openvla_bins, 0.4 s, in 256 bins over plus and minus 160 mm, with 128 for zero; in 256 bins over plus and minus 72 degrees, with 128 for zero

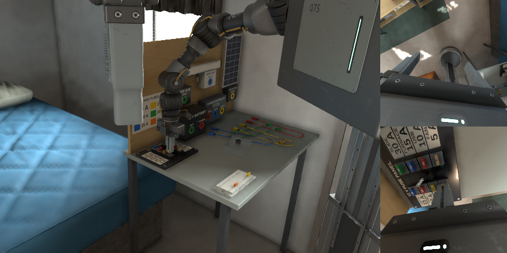R -82 92 1334, -4 92 39, 78 27 -57, 4. L -61 -37 295, -5 92 39, -25 -38 89, 110. Base. Camera 1453, 5 -92 -38

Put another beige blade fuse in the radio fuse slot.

129 134 131 128 128 128 0 128 128 128 128 128 128 255 128 128 128
